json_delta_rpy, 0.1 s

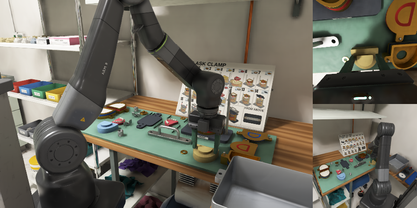R 312 -373 45, 0 0 -100, -31 -95 0, 64. Base. Camera -401 -358 448, 92 20 -33, 20 -98 -2

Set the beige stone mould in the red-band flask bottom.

{"arm": {"grip": 0.22}}
